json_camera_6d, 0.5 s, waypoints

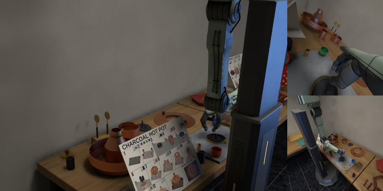R 379 187 1828, -12 93 34, -96 -20 19, 22, tips 19 35 149, 30 77 150, 8 77 150, -13 48 80. Base. Camera 872, 2 -94 -34
{"arm": {"position": [0.379, 0.187, 1.828], "rotation": [-0.249, 0.305, -0.919, -0.961, -0.198, 0.195], "gripper": 0.022, "thumb": [0.019, 0.035, 0.149], "index": [0.030, 0.077, 0.150], "middle": [0.008, 0.077, 0.150], "ring": [-0.013, 0.048, 0.080]}, "base": [0.000, 0.000, 0.000]}

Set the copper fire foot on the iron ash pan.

{"arm": {"position": [0.232, 0.172, 1.814], "rotation": [0.332, 0.310, -0.891, -0.943, 0.122, -0.309], "gripper": 0.022, "thumb": [0.019, 0.035, 0.149], "index": [0.030, 0.077, 0.150], "middle": [0.008, 0.078, 0.150], "ring": [-0.013, 0.048, 0.080]}, "base": [0.000, 0.000, 0.000]}
